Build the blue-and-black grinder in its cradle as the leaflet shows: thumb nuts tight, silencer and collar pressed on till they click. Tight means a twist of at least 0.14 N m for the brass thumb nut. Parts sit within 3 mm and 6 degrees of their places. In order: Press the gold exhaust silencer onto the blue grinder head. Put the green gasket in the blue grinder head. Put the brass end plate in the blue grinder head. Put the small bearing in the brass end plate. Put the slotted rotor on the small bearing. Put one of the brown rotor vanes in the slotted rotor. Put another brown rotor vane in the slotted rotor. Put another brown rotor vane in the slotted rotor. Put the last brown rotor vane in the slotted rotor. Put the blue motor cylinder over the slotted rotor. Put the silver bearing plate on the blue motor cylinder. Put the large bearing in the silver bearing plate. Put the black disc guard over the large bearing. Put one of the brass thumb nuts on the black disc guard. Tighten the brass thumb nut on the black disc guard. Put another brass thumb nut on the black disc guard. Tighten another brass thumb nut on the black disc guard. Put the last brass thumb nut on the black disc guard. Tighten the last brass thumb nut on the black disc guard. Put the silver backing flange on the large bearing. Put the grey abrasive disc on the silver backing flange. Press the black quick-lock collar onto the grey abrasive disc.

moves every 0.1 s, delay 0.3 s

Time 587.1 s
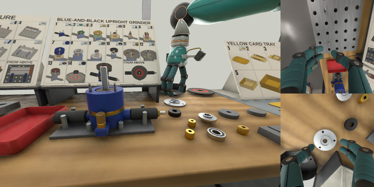C516 R531520340500600500423500437067t500457646i512541647m488541647e592457298 L376486281500600500507500600019t500519645i512482646m488482647e360442210 E494516

hold
R502510502e500500500
R504520504
R503521504
R501516502
R500509500
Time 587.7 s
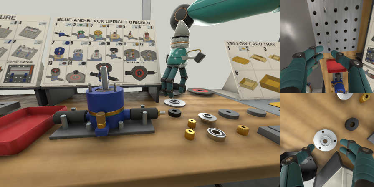C516 R531522341500600500423500437067t500457646i512541647m488541647e592458298 L376486281500600500507500600019t500519645i512482646m488482647e360442210 E494516

R500503500500501500500
hold
R500501500
hold
R500502500
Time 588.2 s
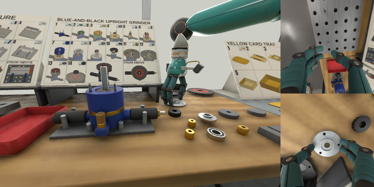C516 R532529342500600500422500437067t500457646i512541647m488541647e591461298 L376486281500600500507500600019t500519645i512482646m488482647e360442210 E494516

hold
R500503500
hold
Rt500501500
hold
Rt500504500i500496500m500496500
R500502500t500507500i500494500m500494500
R500501500t500511499i500492500m500492500
Rt500522496i500483498m500483498
R501502500t500530492i500476495m500476495
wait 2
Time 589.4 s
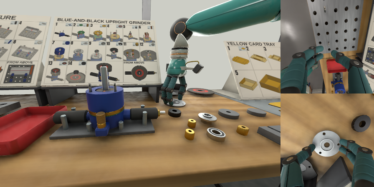C516 R532529342500600500422500437060t500462645i512539647m488539647e591461298 L376486281500600500507500600019t500519645i512482646m488482647e360442210 E494516

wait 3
R501496500
R501490500
R500483500
R500481500
R500487500
hold
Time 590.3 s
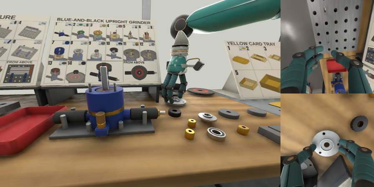C516 R532526342500600500422500437059t500462645i512538647m488538647e591460298 L376486281500600500507500600019t500519645i512482646m488482647e360442210 E494516

hold
R499485499
R498468497
R493458489500499500500
R488458479e498478497
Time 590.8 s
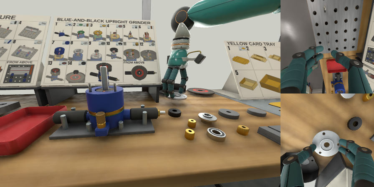C516 R532521342500600500422500437059t500462645i512538647m488538647e592458298 L376486281500600500507500600019t500519645i512482646m488482647e360442210 E494516

R480466470500498500500e496480498
R473475465e491484501
R466480466499498499500e482488507
R461479471499497500500e474488507
R458480474499497500500e468488509
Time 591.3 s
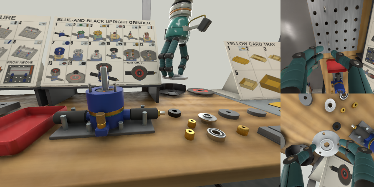C516 R525501331500600501424500435059t500462645i512538647m488538647e591448297 L376486281500600500507500600019t500519645i512482646m488482647e360442210 E494516

R457480477500498500500e465487508
R455479479500498500500e459486507
R455480480500498500500e457487505
R454480480500497500500e458487502
R456483481e458489500
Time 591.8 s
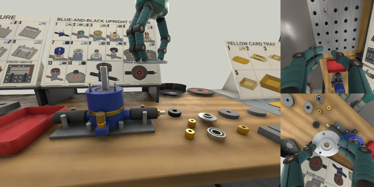C516 R502490317500600500427500432059t500462645i512538647m488538647e576441301 L376486281500600500507500600019t500519645i512482646m488482647e360442210 E494516

R462494484500498501500e464493499
R470508487500498501500
R484517493
R495521498
R500515500
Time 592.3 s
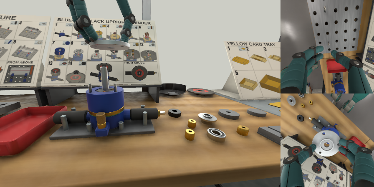C516 R481483308500600500429500429059t500462645i512538647m488538647e554435302 L376486281500600500507500600019t500519645i512482646m488482647e361442210 E494516

R501507500
hold
hold
hold
R500504499499500499500
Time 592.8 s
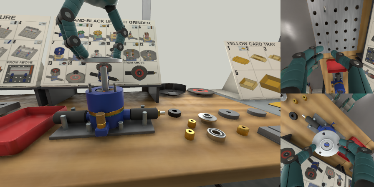C516 R476491306500600500430500429059t500462645i512538647m488538647e550439303 L376486281500600500507500600019t500519645i512482646m488482647e360442210 E494516

R501507498
R501507499499500499500
R500505500
hold
hold
hold
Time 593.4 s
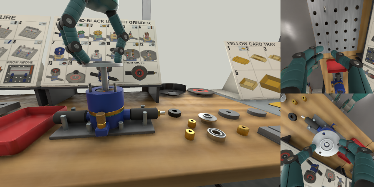C516 R477493305501600499430500429059t500462645i512538647m488538647e550440303 L376486281500600500507500600019t500519645i512482646m488482647e360442210 E494516

hold
hold
R500508500
R500515499
R500517499
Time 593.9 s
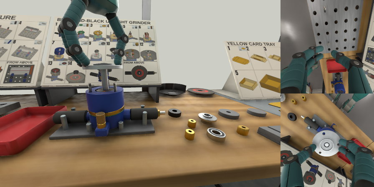C516 R477494305501600499430500429059t500462645i512538647m488538647e550441304 L376486281500600500507500600019t500519645i512482646m488482647e360442210 E494516

R500514500
R500510500
R500506500
hold
hold
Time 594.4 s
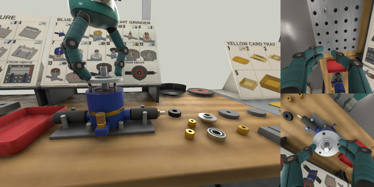C516 R476501305501600499430500429059t500462645i512538647m488538647e550444305 L376486281500600500507500600019t500519645i512482646m488482647e360442210 E494516

R501500499
hold
R501501499
R501505499
R500508499
R500508499
R501506500e500500500
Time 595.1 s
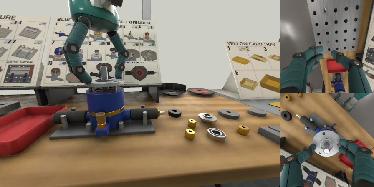C516 R476502305501600499430500429059t500462645i512538647m488538647e550445305 L376486281500600500507500600019t500519645i512482646m488482647e360442210 E494516

R501503500
R501501499
hold
hold
Rt500526493i500479496m500479496
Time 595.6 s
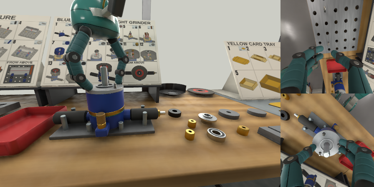C516 R476505305501600499430500429059t500462645i512538647m488538647e550446305 L376486281500600500507500600019t500519645i512482646m488482647e360442210 E494516

Rt500514497i500489498m500489498
Rt500499500i500500499m500500499
Rt500495500i500504500m500504500
Rt500494500i500505500m500505500
Rt500493500m500505500
Rt500494500i500502500m500503500
Rm500501500
hold
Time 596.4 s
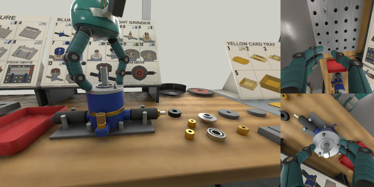C516 R477506305501600499430500429064t500459645i512541646m488541646e550447305 L376486281500600500507500600019t500519645i512482646m488482647e360442210 E494516

Rt500500501
Rt500502500m500499500
Rt500503500
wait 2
Rt500502500
R499493500t500502500
R499482501t500503500
R500473501t500501500
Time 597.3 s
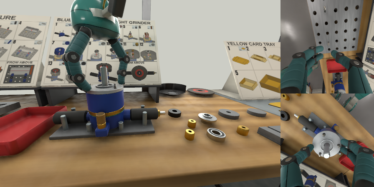C516 R477506305501600499430500429070t500455645i512543647m488543646e550447305 L376486281500600500507500600019t500519645i512482646m488482647e360442210 E494516

R501470500
R500477500t500499500
R500490500
R500498500
hold
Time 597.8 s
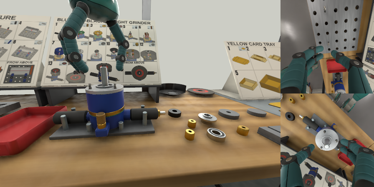C516 R477495305501600499430500429068t500457645i512543647m488543646e550442304 L376486281500600500507500600019t500519645i512482646m488482647e360442210 E494516

hold
R504487498t500509500i500492500m500491500
R510476495t500512500i500488500m500488500e509484495
R524484489500501500500t500512500i500488500m500488500
R537502482t500503500i500497500m500498500
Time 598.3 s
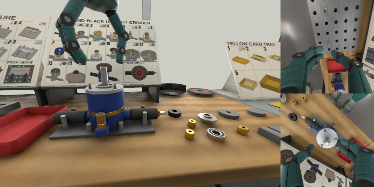C516 R477492305501600499430500429069t500457645i512542647m488542646e550441304 L376486281500600500507500600019t500519645i512482646m488482647e360442210 E494516

R544514480500501501500t500512498i500491499m500491499
R544520481499502501500t500503500i500498500m500498500
R544523483t500512497i500491498m500491498e545509494
R544524486499501500500t500497501i500500501m500500501e545508490
R545525491500502500500
